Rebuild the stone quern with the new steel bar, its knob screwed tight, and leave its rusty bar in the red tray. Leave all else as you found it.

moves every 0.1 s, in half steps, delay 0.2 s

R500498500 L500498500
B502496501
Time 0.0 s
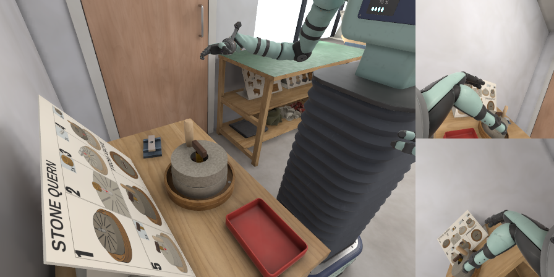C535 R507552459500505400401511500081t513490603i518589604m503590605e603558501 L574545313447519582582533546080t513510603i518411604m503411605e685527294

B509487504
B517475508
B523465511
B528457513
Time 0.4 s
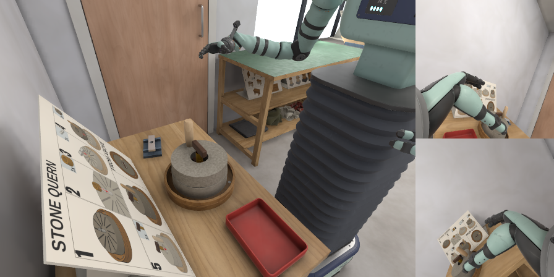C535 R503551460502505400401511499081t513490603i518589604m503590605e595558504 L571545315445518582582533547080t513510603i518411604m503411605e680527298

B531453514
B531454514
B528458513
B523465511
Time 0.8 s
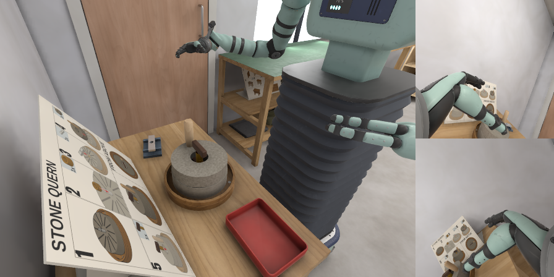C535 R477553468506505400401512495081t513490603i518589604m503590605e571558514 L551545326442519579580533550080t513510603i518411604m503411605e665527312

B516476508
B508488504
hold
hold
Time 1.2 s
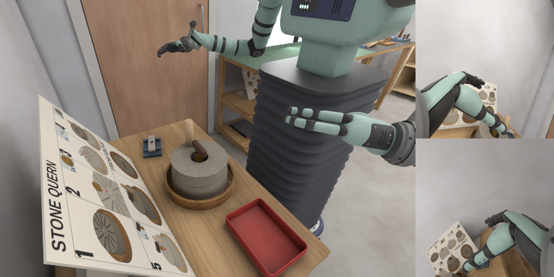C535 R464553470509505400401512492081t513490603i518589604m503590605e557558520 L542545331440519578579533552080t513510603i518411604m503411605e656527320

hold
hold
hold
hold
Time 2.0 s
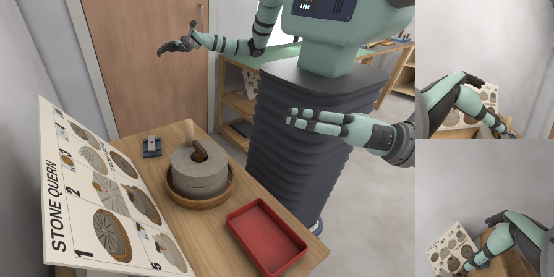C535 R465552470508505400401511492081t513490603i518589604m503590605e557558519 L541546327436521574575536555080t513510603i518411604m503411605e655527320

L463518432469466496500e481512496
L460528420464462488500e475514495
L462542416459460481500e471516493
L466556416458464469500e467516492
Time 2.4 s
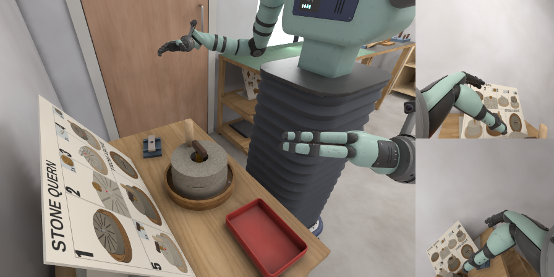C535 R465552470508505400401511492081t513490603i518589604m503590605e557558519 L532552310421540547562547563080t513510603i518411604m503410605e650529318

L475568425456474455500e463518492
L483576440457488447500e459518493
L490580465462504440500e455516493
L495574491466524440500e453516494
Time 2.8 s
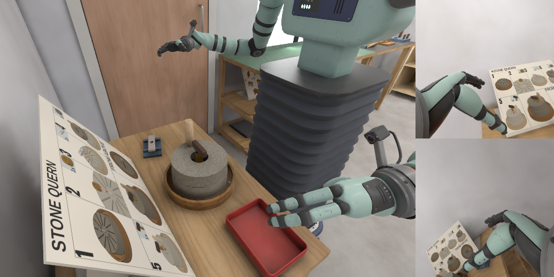C535 R465552470508505400401511492081t513490603i518589604m503590605e557559520 L527567295432571520566547558080t513510603i518411604m503410605e642532316

L498562514473544445500e451512494
L501546538478562454500e451508492
L500524552482574468500e450502490
L497506561486582482500e450500490
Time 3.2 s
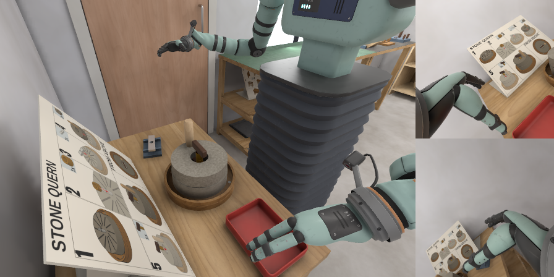C535 R465552470508505400401511492081t513490603i518589604m503590605e557558519 L528582297472595516594524524080t513510603i518411604m503410605e631535315

L495490561492584497500
L495476557495580509500
L494470551496572519500e463494494
L493468541497562523500e469492494
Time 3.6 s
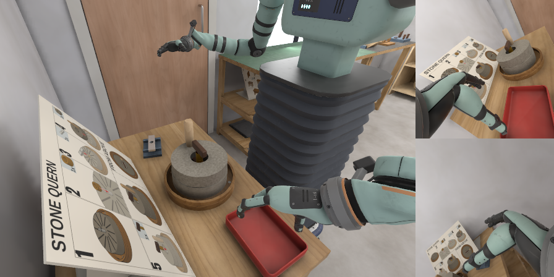C535 R465552470508505400401511492081t513490603i518589604m503590605e557558519 L527582311487597520590520462080t513510603i518411604m503410605e621535313

L494470533499548522500e473496495
L497476523500534518500e482498498
L499484512501522512500e488498499
L501492506501510506500e494498499
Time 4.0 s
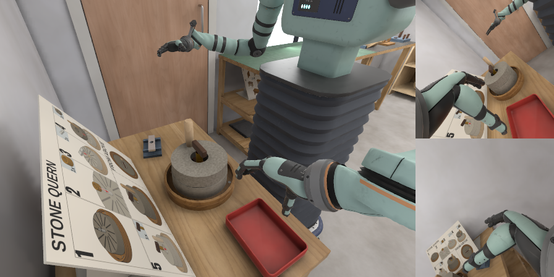C535 R465552470508505400401511492081t513490603i518589604m503590605e557558519 L525576318479594525564533430080t513510603i518411604m503410605e616534312

hold
hold
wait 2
L502496502
L502494502
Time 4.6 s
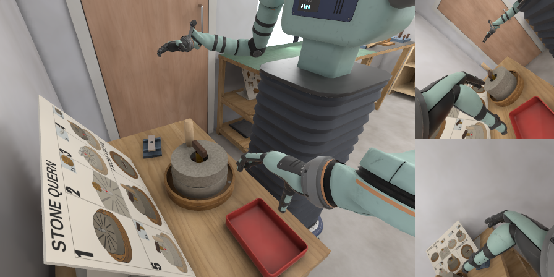C535 R465552470508505400401511492081t513490603i518589604m503590605e557558519 L525575319478594526561534429080t513510603i518411604m503410605e615534312

hold
hold
R508498481507498505500t500501500i500499500m500499500 Lt500499500i500501500m500501500
R517500458515498510500t500506501i500494501m500493500 Lt500494501i500506501m500507500
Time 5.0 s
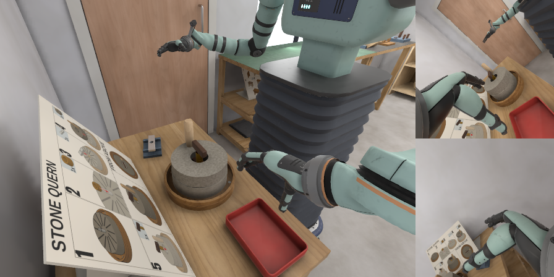C535 R465552470508505400401511492081t513490603i518589604m503590605e557558519 L525575319478594526561534429080t513510603i518411604m503410605e615534312

R523500437524496513500t500511501i500489501m500488500 Lt500489501i500507501m500512500
R527500422530496516500t500515501i500486501m500488500e504508483 Lt500492501i500507501
R530502418530496518500i500489500m500488500e503512475 Lt500494500i500505500m500505500
R530502420530494518500t500508500i500495500m500498500e499514474 Lt500499500i500503500m500501500
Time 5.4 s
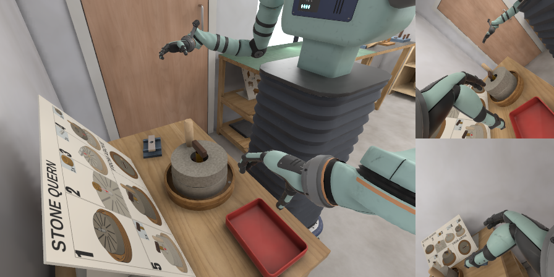C535 R470554454509526404400502491062t513502605i518576606m503578605e558560517 L525575319478594526561534429068t513501605i518419606m503421605e615534312

R530502418530494518500t500501500i500500499m500499500e494516466 Lt500491501i500505501m500503500
R528502418530494518500t500504500i500498500m500499500e491518459 L502496502t500499500i500501500m500501500
R529502420530494518500t501515499i500490500m500493500e490520451 Lt500493500i500504500m500502500
R530502418532494518500t500501500i500499500m500498500e491522441 Lt500487500i500508500m500504500
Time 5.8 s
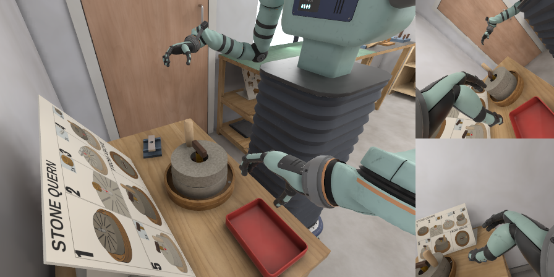C535 R475556438508546412401492486055t513506605i518573605m503575605e557564509 L525575319478594526561534429060t513496605i518423606m504423605e615534312

R530502418532496518500m500499500e482516450 Lt500503500i500499500m500499500
R528502418530496518500e473508461
R530502418530494518500t500496500e464506466 Lm500498500
R530502418530494518500e455504463
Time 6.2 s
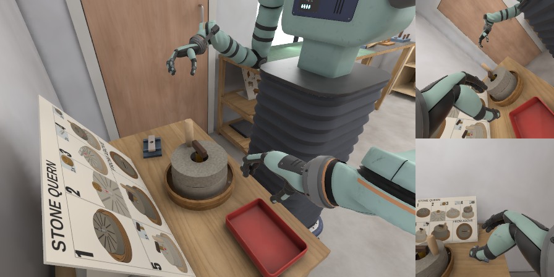C535 R481558419503567426404482480050t513509605i518571605m503572605e553567498 L526575319478594526562534429058t513494605i518425606m504424605e615534312

R530504420530494518500e452502453
R530504418530494518500e442498451
R530504418532496518500e433492446
R530504418532496518500e436488435
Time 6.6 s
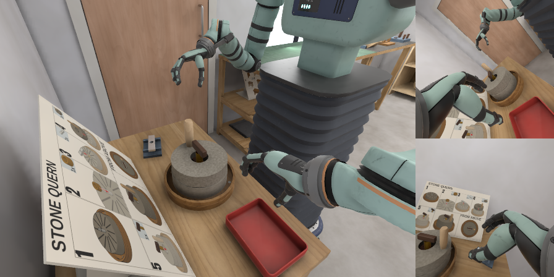C535 R488559400495583444408475470052t513507605i518572605m503572605e543568488 L526575319478594526562534429063t513498605i518423606m504423605e615534312

R530504418530494518500e433480430
R532506417530492516500e431472426
R530506418530494516500e434464417
R529504422528494517500e453464411
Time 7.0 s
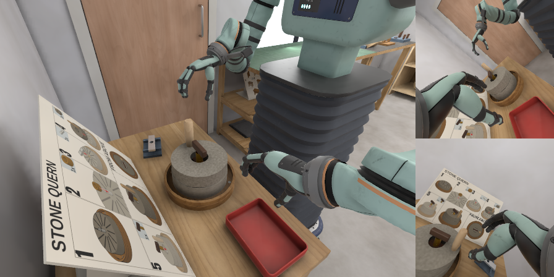C535 R494562379483593468414470459052t513507605i518572605m503572605e528563472 L526575319478594526562534429063t513499605i518423606m504423605e615534312

R524502437524496513500e482474422
R518500453517496510500
R511498476509496505500
R505498495502498502500
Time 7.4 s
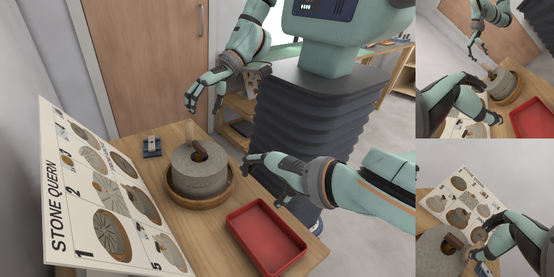C535 R498563367475595483418469452052t513507605i518572605m503572605e522557455 L526575319478594526561534429063t513499605i518423606m504423605e616534312

hold
R500496502
hold
hold
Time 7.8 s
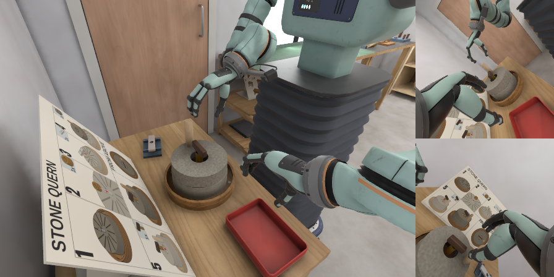C535 R499563366474595484418469451052t513507605i518572605m503572605e522557454 L526575319478594526561534429063t513499605i518423606m504423605e616534312

hold
hold
hold
R501496506 L501496506
R501494508
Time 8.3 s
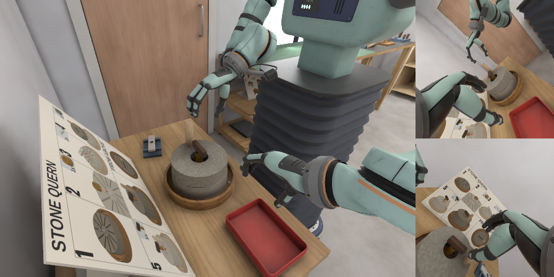C535 R499563366474595484418469451052t513507605i518572605m503572605e522557454 L526575319478594526561534429063t513499605i518423606m504423605e616534312

L500496504
hold
L500496502
R500498502t500501500i500498500m500498500
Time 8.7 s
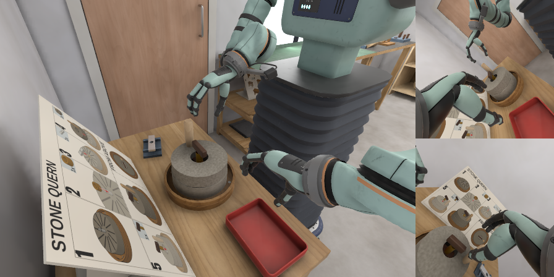C535 R499563367474595484418469451052t513507605i518572605m503572605e522557454 L526575319478594526561534429063t513499605i518423606m504423605e616534312

R496510497503500496500t500504500i500495500m500495500
R491524491508500487500i500495500m500495500
R486540484512500480500t500504500i500495500m500495500
R481552478515500474500t500504500i500495500m500495500
R481556476517498474500t500504500i500495500m500495500e488478467
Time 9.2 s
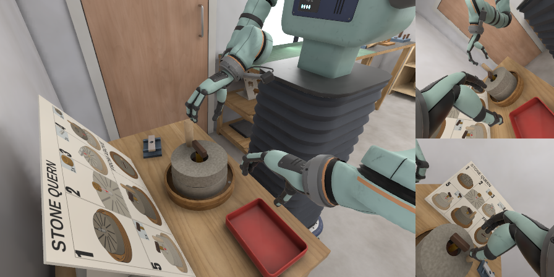C535 R497571363485598491416483449042t513511605i518566605m503566605e523556451 L525575319478594526561534429063t513499605i518423606m504423605e616534312

R483554480515498476500t500504500i500495500m500495500e484476470
R489548489508500483500t500504500i500495500m500495500
R496540497t500505500i500496500m500495500
R500524502t500505500i500496500m500495500
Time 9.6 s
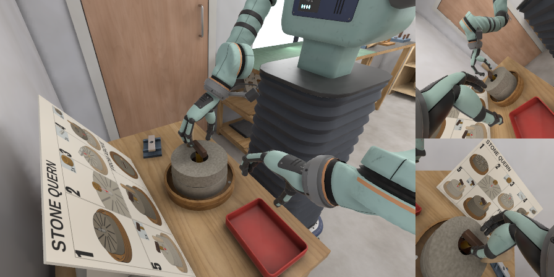C535 R494582360500600500414500448033t513515605i518561605m503561605e521552446 L525575319478594526561534429063t513499605i518423606m504423605e616534312

Rt500505500i500496500m500495500
Rt500505500i500496500m500495500
R500498502t500505500i500496500m500495500
Rt500505500i500496500m500495500
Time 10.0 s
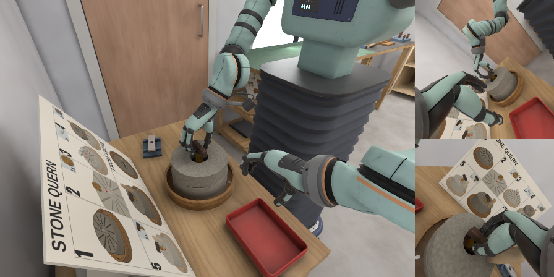C535 R494585360501600500415500448022t513521605i518556605m504555605e520552446 L526575319478594526561534429063t513499605i518423606m504423605e616534312

Rt499505500i500496500m500495500
Rt499506500i500495500m500494500
Rt500501500i500495500m500494500
Rt500500499i500495500m500499499
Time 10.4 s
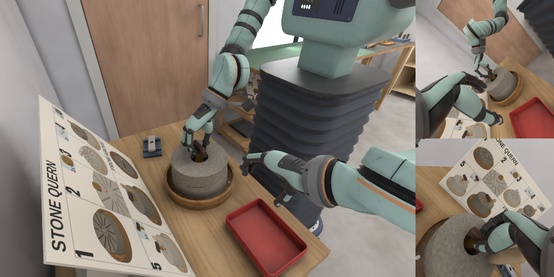C535 R494585359501600500415500448013t513525605i518551605m503549606e520552446 L525575319478594526561534429063t513499605i518423606m504423605e616534312

Rt500503499i500498500m500497499
Rt501515495i500494497m500494497
Rt502527490i499487494m500490496
Rt504536482i499480489m501487493
R500496504500498500500t504535483i498481490
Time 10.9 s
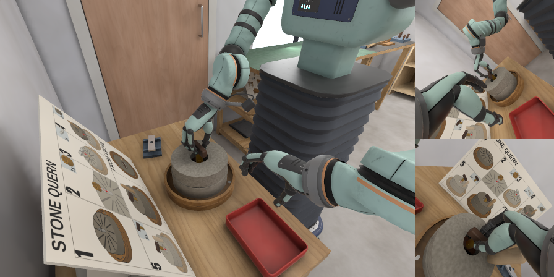C535 R494585359501600500415500448009t513526605i518548605m503548606e520552446 L525575319478594526561534429063t513499605i518423606m504423605e616534312

R500496504500474500500t504534483
R500496502500442500500
R500496502500426500500
R502496502498422500500e436466534
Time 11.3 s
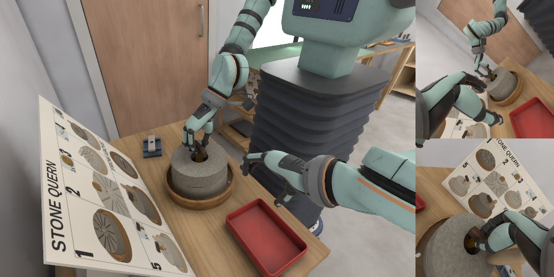C535 R494585360500600500423500436008t515527605i519548605m505547605e515551450 L526575319478594526561534429063t513499605i518423606m504423605e616534312

R504496502498422498500t497533483i497478489m499491495
R504496502500422498500m499493497
R506496501500422498500
R504496502500422498500t491531484m501497499
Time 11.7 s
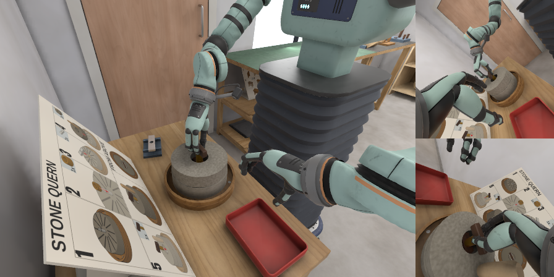C535 R493585360500600500471500404004t522529604i517551605m503542603e503543456 L525575319478594526562534429063t513499605i518423606m504423605e616534312

R504496502500422498500
R504496503500424500500t489530484i500476488
R502496504498448500500t490530484i500475487m501495497
hold
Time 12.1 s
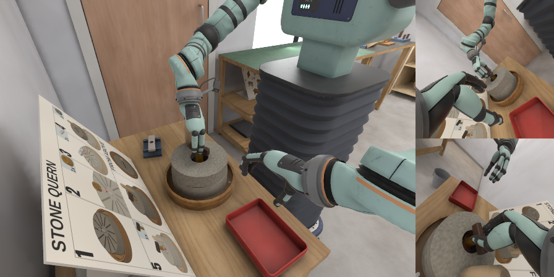C535 R494585360500600500529500404005t521530604i517551605m503544604e498536451 L525575319478594526562534429063t513499605i518423606m504423605e616534312

R500496502500496500500t493531483i498476488m500491495
hold
Rt495527488i499481491m500491496
Rt498513496i499492497m501496498
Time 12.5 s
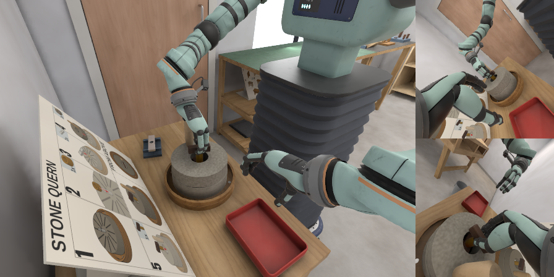C535 R494585360500600499545499411007t514528604i518549605m503547606e498535450 L526575319478594526561534429063t513499605i518423606m504423605e616534312

Rt502500500i499501500m501499500
Rt502500500i499502500m501501500
R496496502t501499500i499503500m501501500
Rt500499499i500503500m501502499
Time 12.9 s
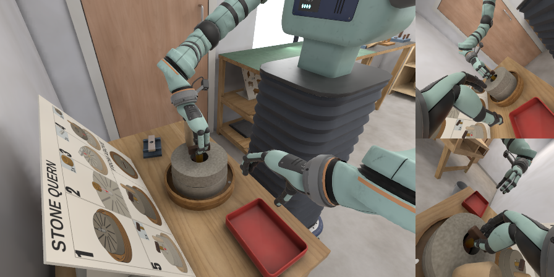C535 R494585359500600499545499411011t515526605i518550605m504548606e498535450 L526575319478594526561534429063t513499605i518423606m504423605e616534312

Rt500497499i500505500m500504499
R502494504t498495499i500506500m500509499
R502492504t498497500i500503500m499507500
R500486504m499504500
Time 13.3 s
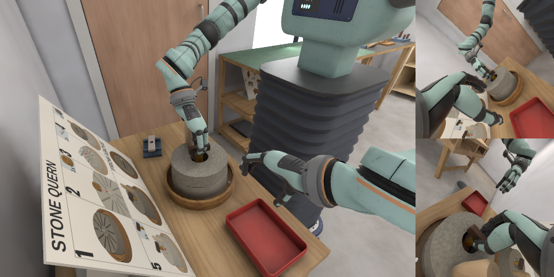C535 R494585359500600500544500410019t515523604i517555605m504553605e498535450 L525575319478594526561534429063t513499605i518423606m504423605e616534312

R500478502t498500500
R502474502
R502476504
R500482504
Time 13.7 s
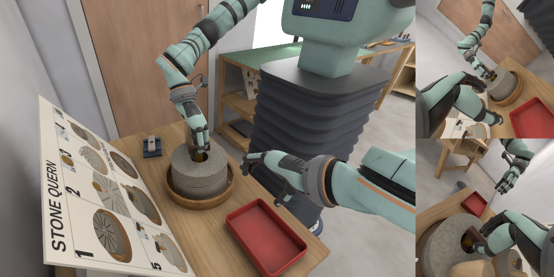C535 R494581359500600500544500410022t513522604i517556605m504557605e497534450 L525575319478594526561534429063t513499605i518423606m504423605e616534312

hold
hold
hold
R500498502502536500500t500504500i500496500m500496500e502514516
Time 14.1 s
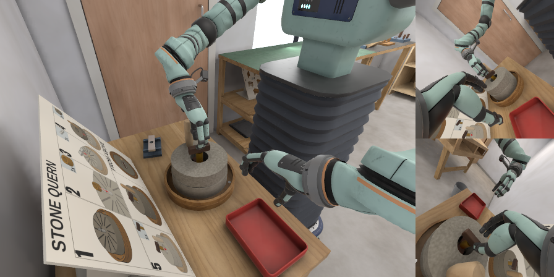C535 R494579359500600500544500410022t513522604i517556605m504557605e496533451 L525575319478594526561534429063t513499605i518423606m504423605e616534312

R500498504502570500500m500495500
R502496504500580500500t500504500i500496500m500495500
R502496504498582500500t500503500i500495500m500495500e518528514
R502498502498582500500t500503500m500495500
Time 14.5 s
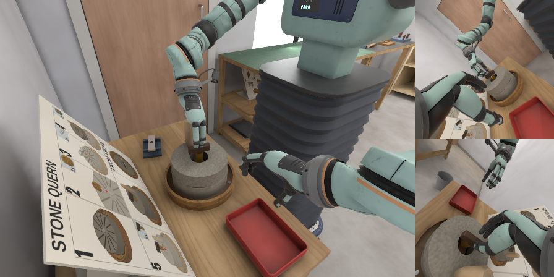C535 R494579360500600501504501400015t513525604i517553605m504553605e497536455 L525575319478594526561534429063t513499605i518423606m504423605e616534312

R502498500500578502500t500503500i500495500m500495500
R505498495502554504500t500503500i500495500m500495500
R507498491502530504500t500504500i500495500m500495500
R510498487505524505500i500495500m500495500
